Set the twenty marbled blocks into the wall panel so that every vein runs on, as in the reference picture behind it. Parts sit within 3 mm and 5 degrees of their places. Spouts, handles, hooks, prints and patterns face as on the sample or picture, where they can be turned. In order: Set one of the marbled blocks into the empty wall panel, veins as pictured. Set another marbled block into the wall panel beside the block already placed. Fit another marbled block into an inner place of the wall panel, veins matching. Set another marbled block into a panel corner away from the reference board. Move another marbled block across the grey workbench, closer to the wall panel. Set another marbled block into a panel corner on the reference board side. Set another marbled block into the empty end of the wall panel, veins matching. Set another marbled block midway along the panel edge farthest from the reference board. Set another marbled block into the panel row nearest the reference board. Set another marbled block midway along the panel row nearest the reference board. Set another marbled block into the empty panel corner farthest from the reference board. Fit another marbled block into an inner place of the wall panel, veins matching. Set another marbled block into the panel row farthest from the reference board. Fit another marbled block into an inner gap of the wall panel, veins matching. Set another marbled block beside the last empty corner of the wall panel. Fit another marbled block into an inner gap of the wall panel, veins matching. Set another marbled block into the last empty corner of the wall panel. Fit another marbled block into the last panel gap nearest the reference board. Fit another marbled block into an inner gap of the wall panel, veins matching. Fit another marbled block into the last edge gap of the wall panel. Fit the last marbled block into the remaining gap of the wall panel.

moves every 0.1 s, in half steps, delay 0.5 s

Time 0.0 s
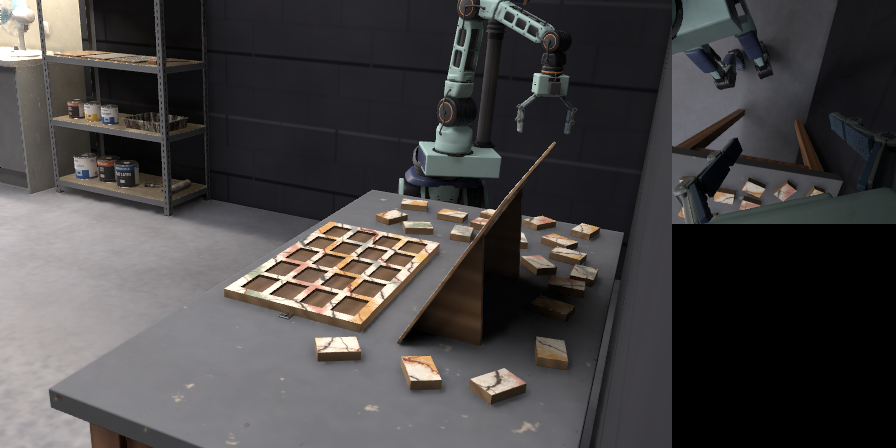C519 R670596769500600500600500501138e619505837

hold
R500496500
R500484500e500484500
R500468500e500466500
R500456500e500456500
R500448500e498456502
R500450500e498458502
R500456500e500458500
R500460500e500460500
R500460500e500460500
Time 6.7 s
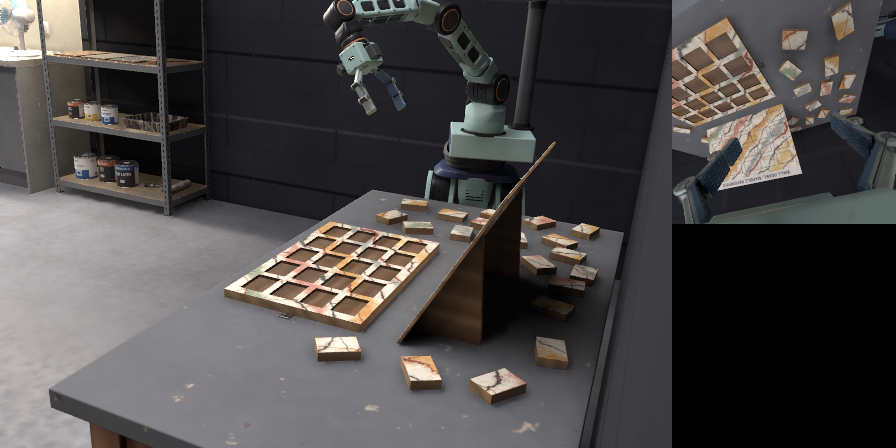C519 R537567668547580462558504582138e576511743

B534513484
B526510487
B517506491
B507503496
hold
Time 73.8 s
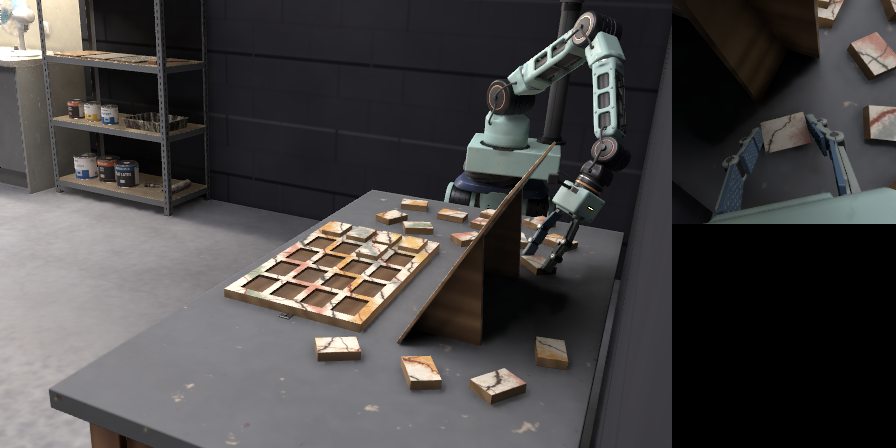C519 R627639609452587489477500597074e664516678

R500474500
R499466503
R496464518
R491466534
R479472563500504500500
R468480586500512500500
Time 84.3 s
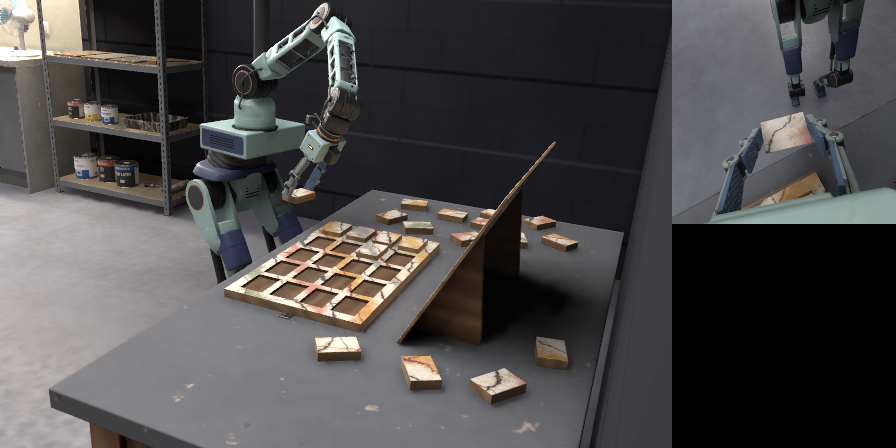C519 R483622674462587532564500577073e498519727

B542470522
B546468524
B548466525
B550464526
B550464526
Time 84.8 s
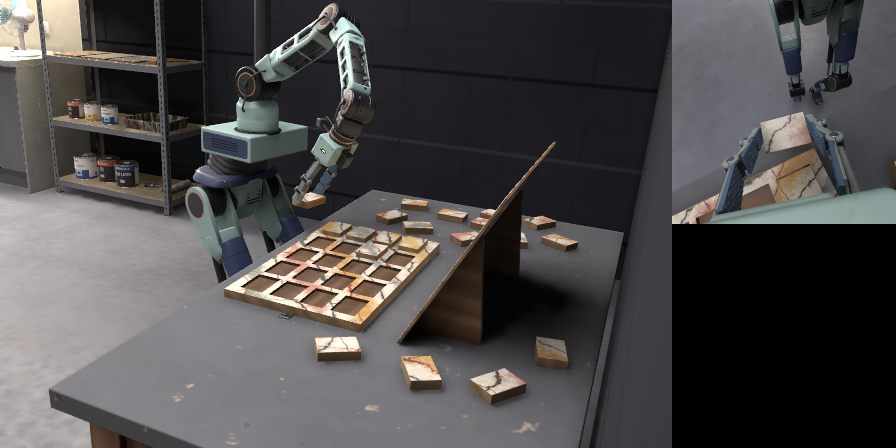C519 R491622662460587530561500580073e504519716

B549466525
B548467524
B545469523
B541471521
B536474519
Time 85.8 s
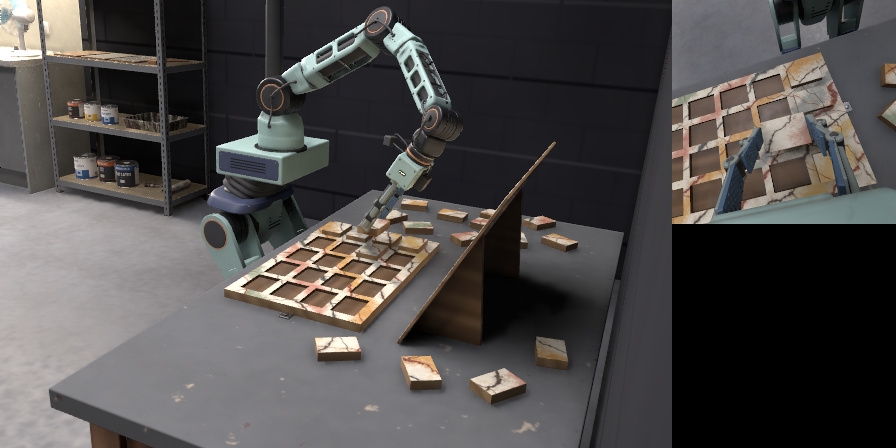C519 R531622616456587523545500589073e535519672

hold
hold
hold
hold
R495500496
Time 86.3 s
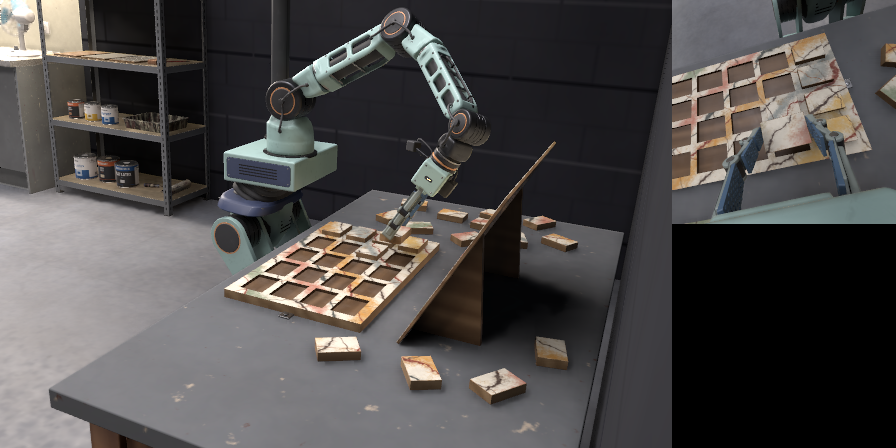C519 R542622607455587521542500591073e543519662

R488500489
R467502474
R447504459
R425504440
R408504423500502500500
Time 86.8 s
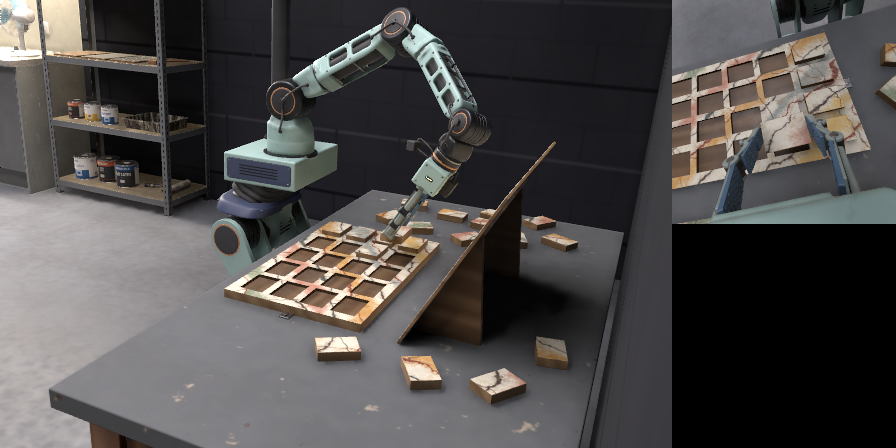C519 R542622607455587521542500591073e543519663

R399506417
R395508414e469522437
R396510416498500501500e467528438
R397516413e461536432
R399520417498500501500
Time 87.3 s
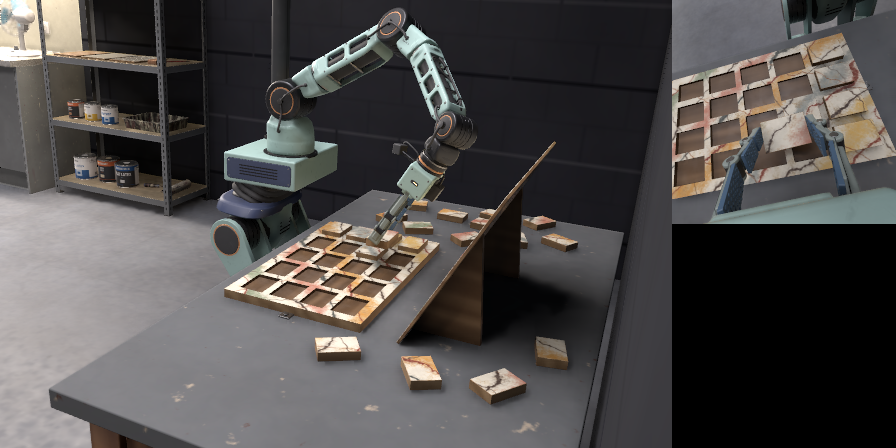C519 R531622598455587521542500591073e539520656

R402522421
R419522435
R438520448
R464512469
R484504484
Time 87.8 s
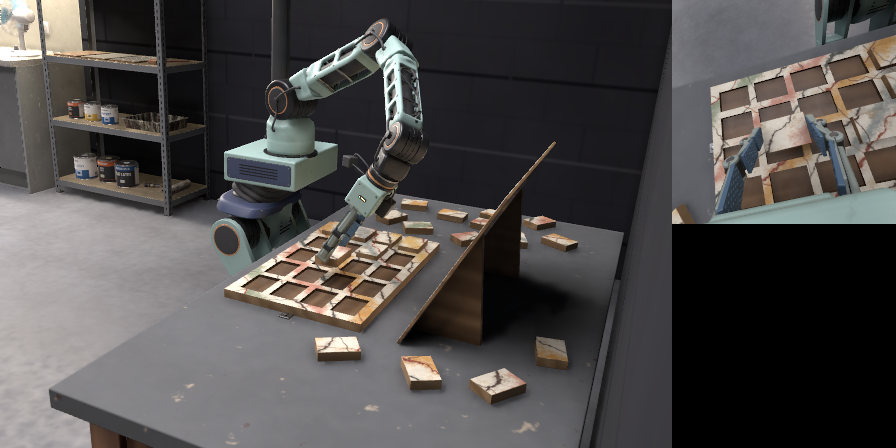C519 R506625577455587522543499590073e529527637

R497500495
hold
hold
R500500500500502500500
hold
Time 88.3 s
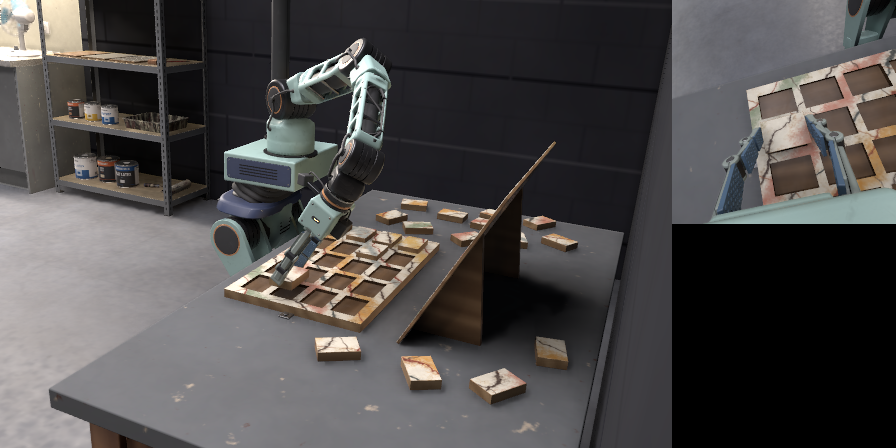C519 R484630558455587522543499590073e518536624

hold
hold
R504504499499500503500
R505510497499500506500
R505516497499500506500
R502516499501500504500
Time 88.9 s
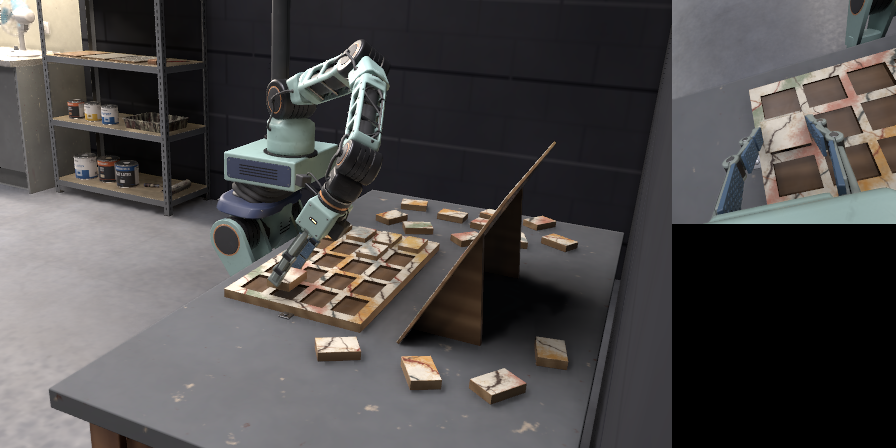C519 R483630558455587522544500590073e517536623

R500514500
R500508500
R503504501
R506504501
R503506501499500496500
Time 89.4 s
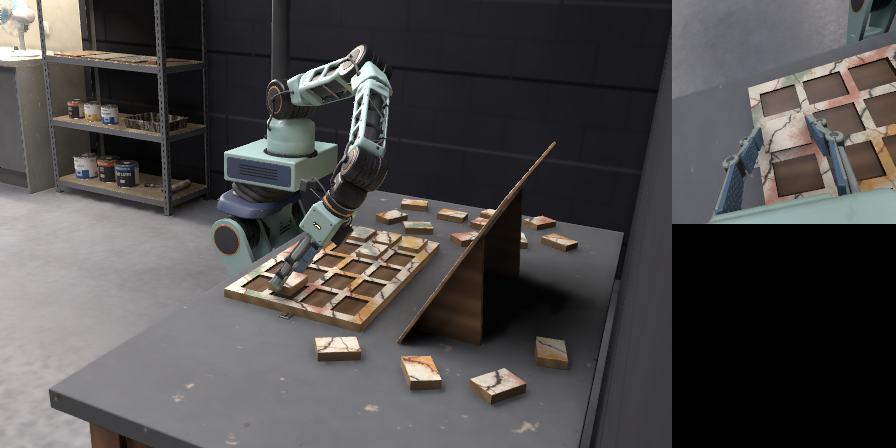C519 R484633557452585522544502590073e518539623

R500506500500500493500
R497506499502500492500
R497508499
hold
hold
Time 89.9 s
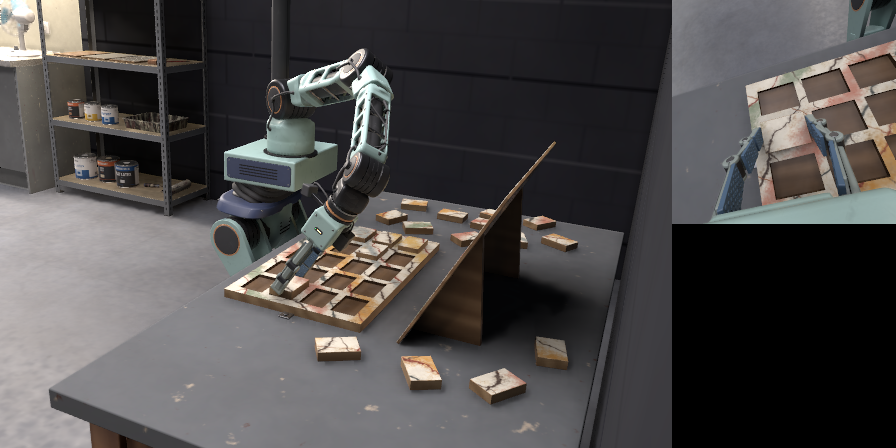C519 R484635557452585522544502590073e519541622

R500504500500500500510
R500502500500500500508
R498498501
R498488501
R500474500
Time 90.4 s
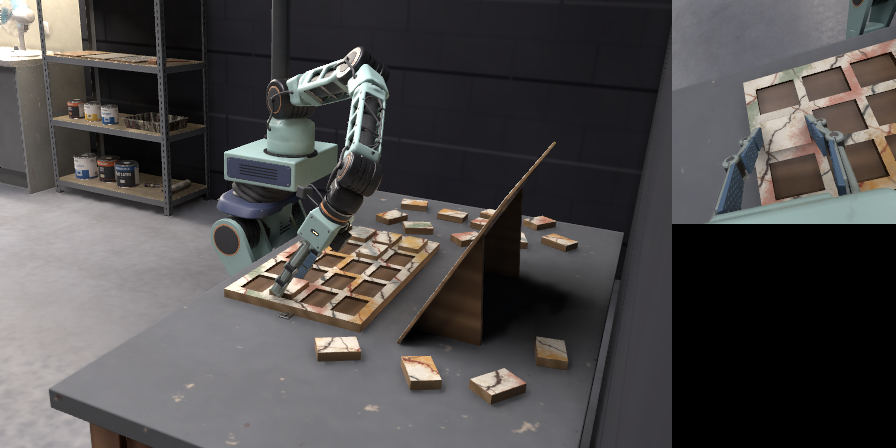C519 R484636557456587522544499590073e517540622

R503462501500502500509
R508460509499502498500
R519462516498504497500
R541470535497508495500e524464532
R563480553497512492500
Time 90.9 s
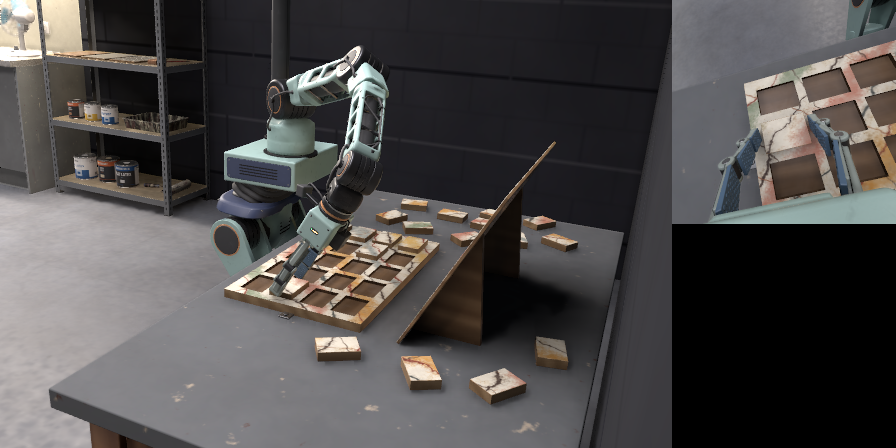C519 R484635557456587522544499590082e517539622

R585488570496516491500
R596494580493518490500
R602498588492520488500
R604500588492520488500e534454571
R603500587492520488500e532460571
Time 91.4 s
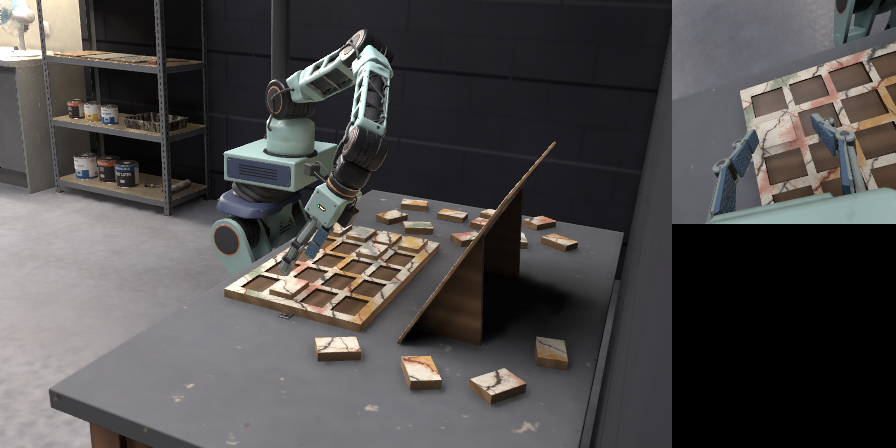C519 R490625563460589522548500588091e519531627

R603500587492520488500e525462572
R602500588492520488500
R601500586492520491500
R602500585492520491500
R603500587490520490500
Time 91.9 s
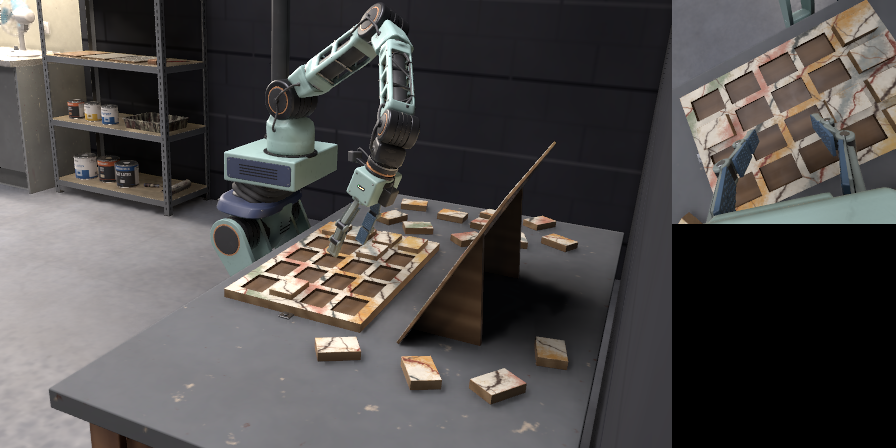C519 R517624586473594521562500578091e528517644

R602500585490518490500
R603502587489518491500e513486576
R602502585489520491500e514492577
R602504585489520491500
R602510585489520491500
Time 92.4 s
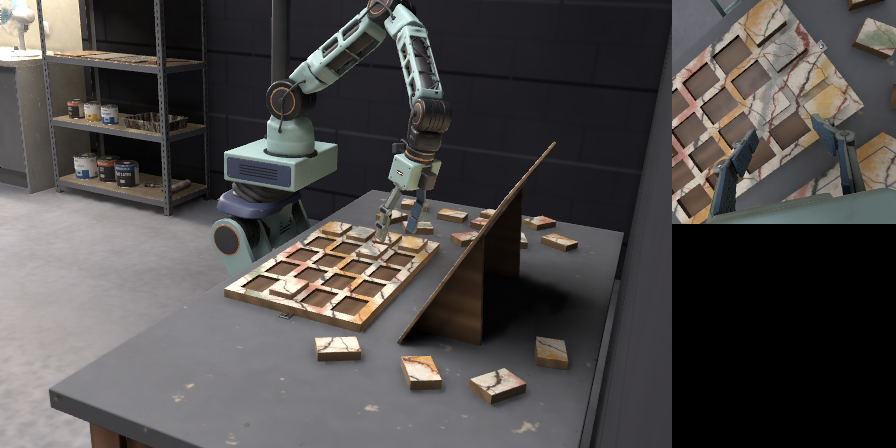C519 R544624610485597517576501565091e534507665

R599516585488518494500
R588522575489516495500
R575528563491514494500
R549524539494510495500
R527520522
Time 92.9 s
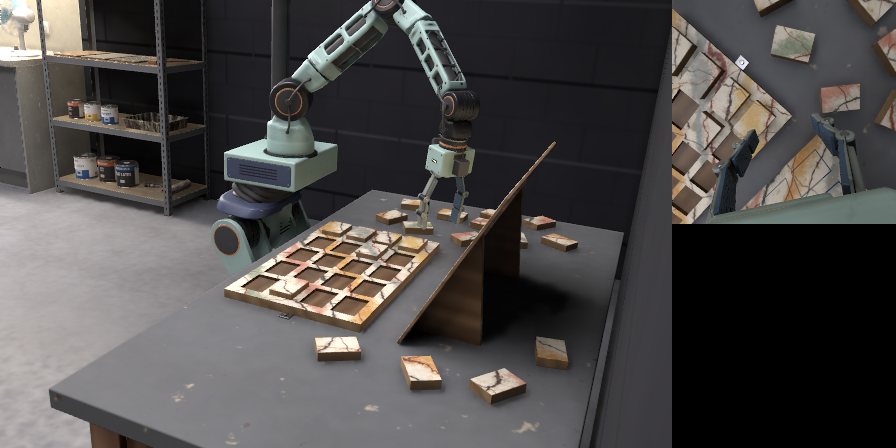C519 R572625633495600508587500550091e537504685

R511512509499502498500
R504506502e505506507
R500502500e502502503
hold
hold
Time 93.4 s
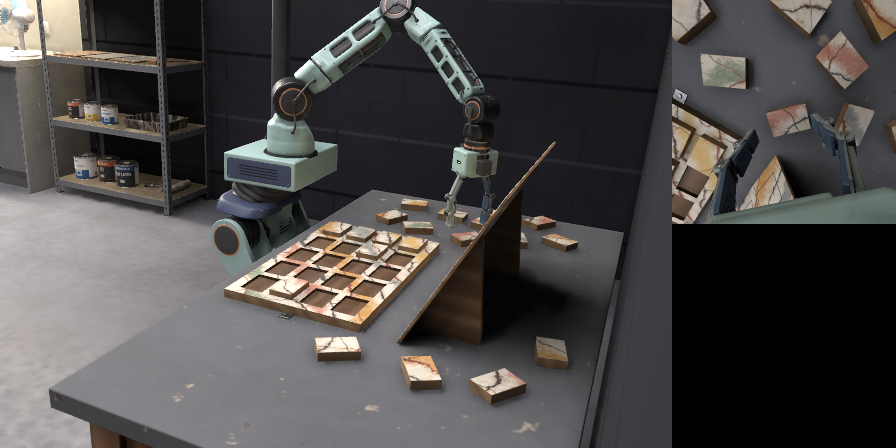C519 R591631650499600500592501538091e543509700

hold
R500508500
R500518500502500499500
R502526499
R502530499
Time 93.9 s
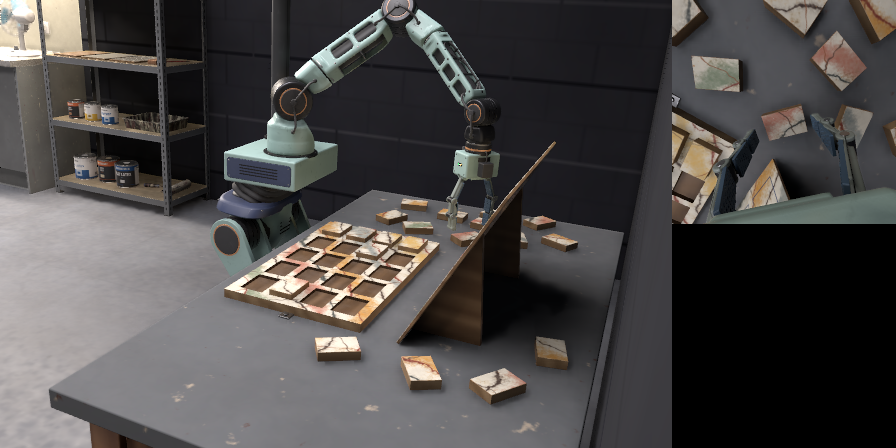C519 R592633650500600500593500538091e544510701

R502526499
R500516500
R498508501
R498502501500500500478
R500500500
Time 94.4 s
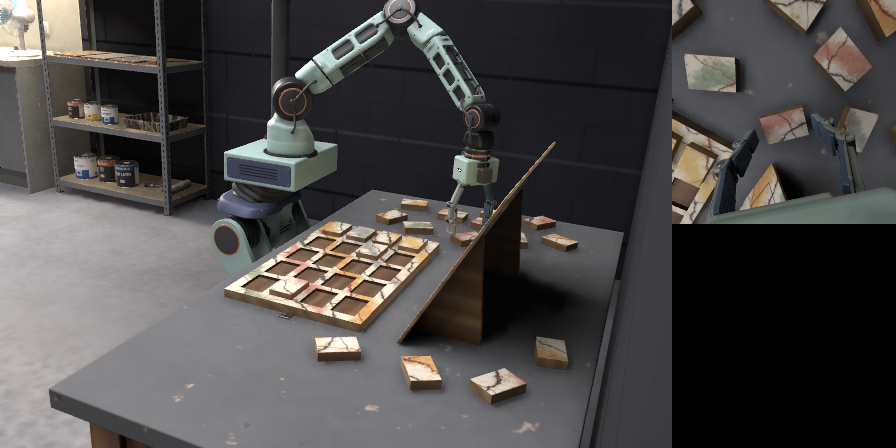C519 R592636650500600500593500538091e545512700

hold
hold
hold
hold
R500500500500500500494
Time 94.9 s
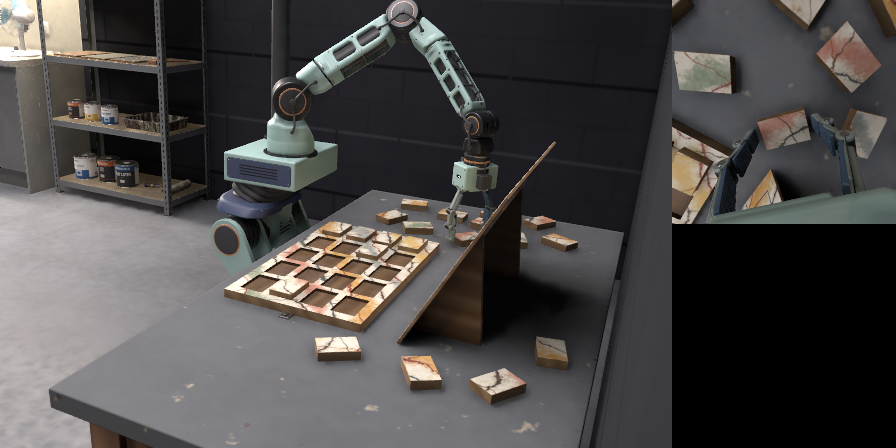C519 R592640650500600500593500538088e547514699

R500494500
R500484500
R500466500
R496452498
R484446494500496500500
R468452488500492500500e471466503
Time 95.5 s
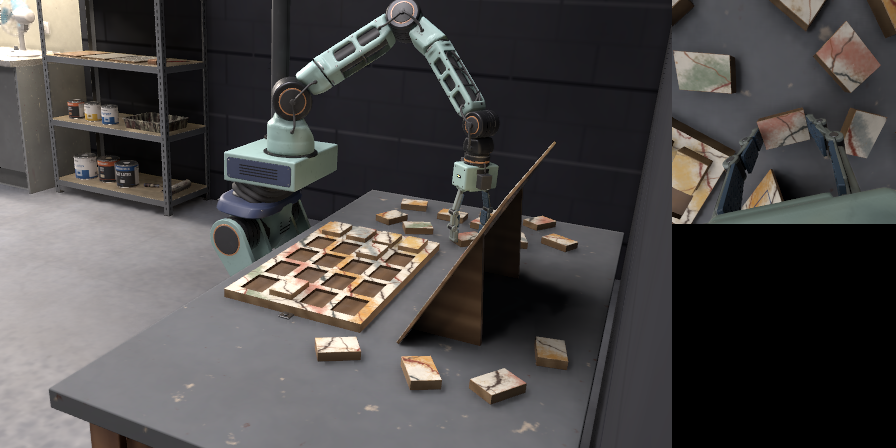C519 R592640650500600500593500538073e547514699

R440462476500488500500
R416474466501484502500
R397484457501480502500
R388492453501478502500
R382498452499478503500
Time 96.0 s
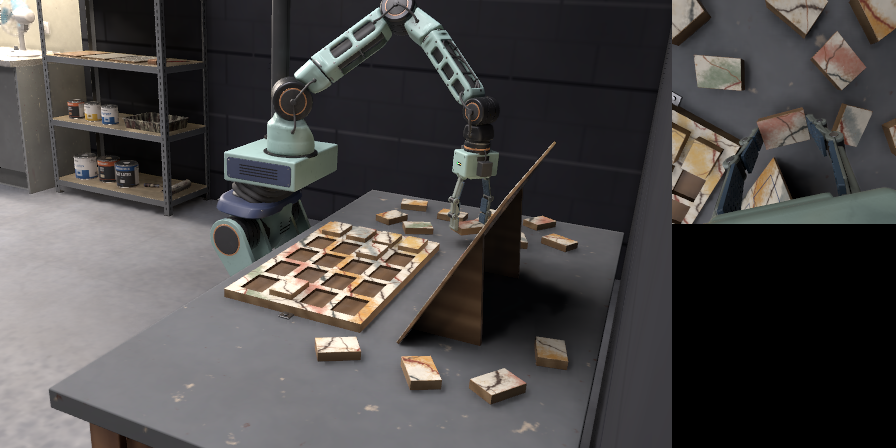C519 R591630650501600500592499539073e542508700

R379500452499476503500
R383500454499476503500e457474462
R383500454498478501500e457478462
R383500454501478502500e457482459
R382500452501476502500e458486456
